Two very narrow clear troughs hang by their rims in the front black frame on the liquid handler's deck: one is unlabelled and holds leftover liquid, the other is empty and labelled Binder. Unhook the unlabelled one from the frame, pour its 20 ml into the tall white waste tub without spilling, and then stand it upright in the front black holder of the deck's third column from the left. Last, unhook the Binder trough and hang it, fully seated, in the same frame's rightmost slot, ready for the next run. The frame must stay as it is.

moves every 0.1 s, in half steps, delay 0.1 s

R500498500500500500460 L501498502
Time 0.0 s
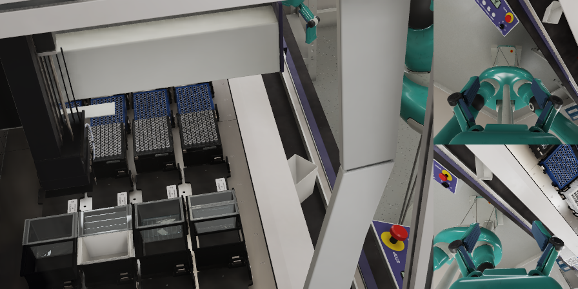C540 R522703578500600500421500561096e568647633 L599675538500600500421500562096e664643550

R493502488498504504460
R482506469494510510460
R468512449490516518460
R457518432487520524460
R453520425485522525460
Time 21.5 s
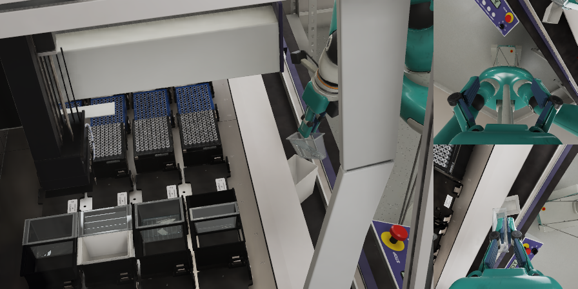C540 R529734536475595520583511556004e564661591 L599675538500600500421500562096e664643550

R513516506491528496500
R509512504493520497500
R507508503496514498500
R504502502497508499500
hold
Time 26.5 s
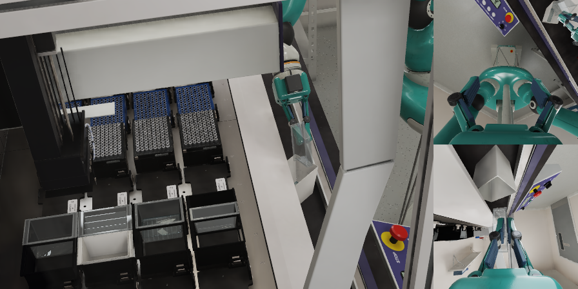C540 R527745544519568429597499524004e551658626 L599675538500600500421500562096e664643550

R500462484526478512500
R497464483526478512500
R496466481527478514500
R493470484525478515500
R490472483524478516500
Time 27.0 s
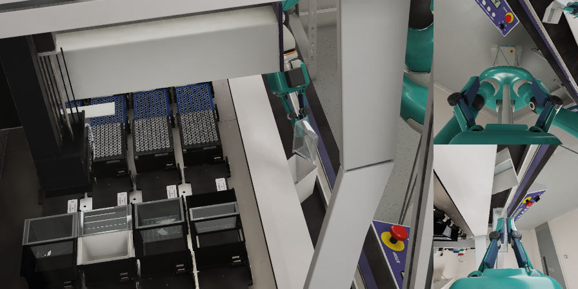C540 R525736539521585452590502544004e554657619 L599675538500600500421500562096e664643550

R487474482523476519500
R487476482523476519500
R484480481521478520500
R480482482519478521500
R476484484519478521500
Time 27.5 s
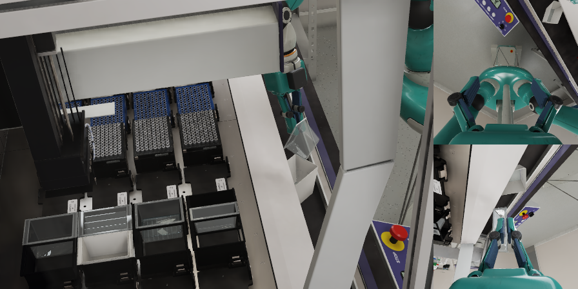C540 R521730534513596475577506563004e554660607 L599675538499600500421500562096e664643550

R474486483519476524500
R471490482517476525500
R469492483517478525500
R467492484515478526500
R467492484515476526500
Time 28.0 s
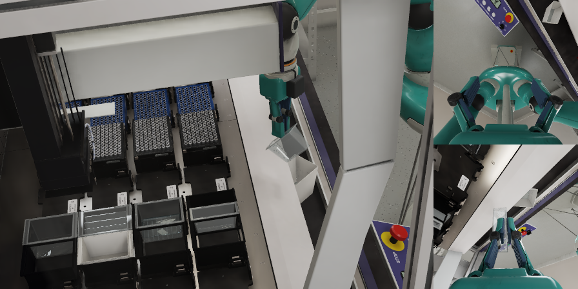C540 R512728530494600492560510580004e554666595 L599675538500600500421500562096e664643550

R467492487513476525500
R465494488511478526500
R463494489510478529500
R462492487508476530500
R461492489507476528500
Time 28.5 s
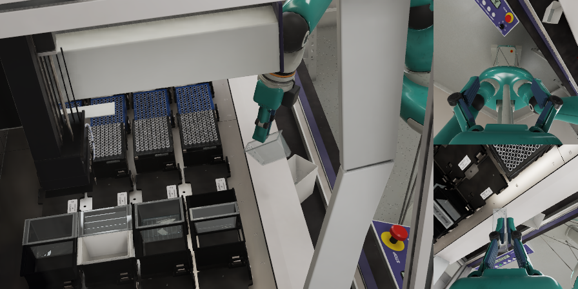C540 R502726526470595499538513592004e556669589 L599675538500600500421500562096e664643550

R462494490507478528500
R459496490506478529500
R457496491504476530500
R454496493501476530500
R454496493501478530500
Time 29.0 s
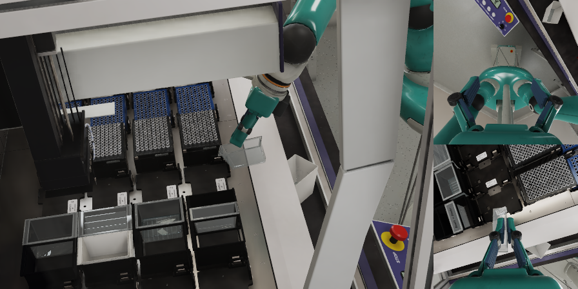C540 R491726523446584495513514598004e556669589 L599675538500600500421500562096e664643550

R452498494500478531500
R452502494499478529500
R450512495497478527500
R455524494496480525500
R470538497498488515500
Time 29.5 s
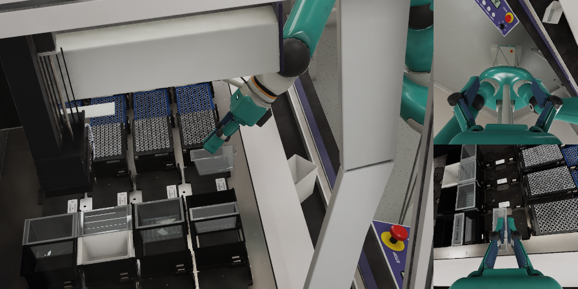C540 R478729521429568482489515598004e552670592 L599675538499600500421500562096e664643550

R488544500499496505500
R498532501
R501516502
R501504502
hold
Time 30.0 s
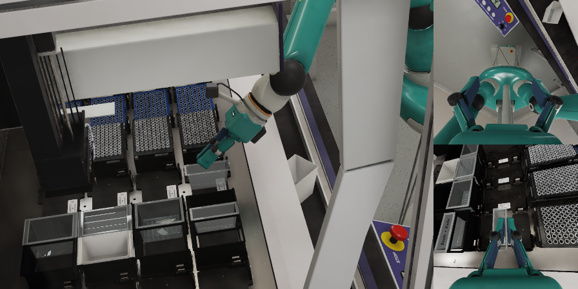C540 R476737521427566480487516598004e550673592 L599675538500600500421500562096e664643550

hold
hold
R501496502500500500510
R501496502500500500509
hold
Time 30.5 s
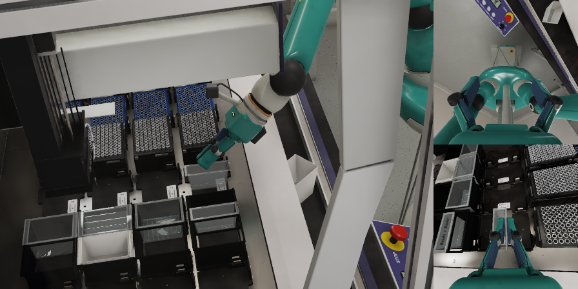C540 R476737521427566480487516598006e550672592 L599675538500600500421500562096e664643550

hold
hold
hold
R500498500
hold
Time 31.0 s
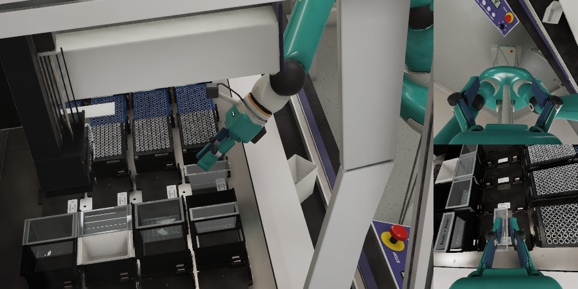C540 R476737521427566480487516598015e550673592 L599675538500600500421500562096e664643550

hold
hold
R501484502
R501468502503500501527
R502448496504500502500
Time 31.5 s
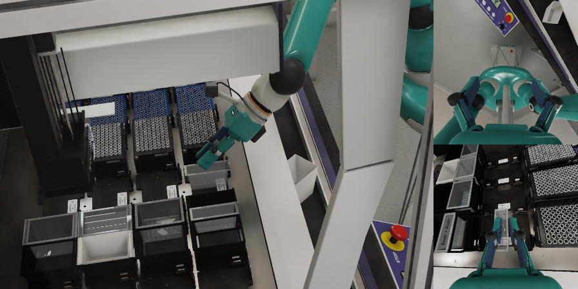C540 R476734521427566480487515598015e551672592 L599675538500600500421500562096e664643550

R506440490507500503500
R513444467506500510500
R522460443508502518500
R529480424507502524500
R530492417505502525500
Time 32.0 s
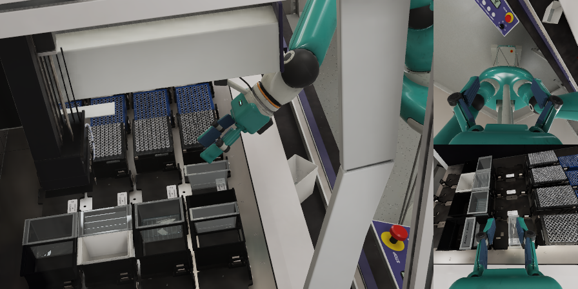C540 R480723510420558485486507599042e556675582 L599675538500600500421500562096e664643550

R530498417504502526500
R529500420504500526500
R526502431503500521500
R519504447502500515500
R512506465501500509500
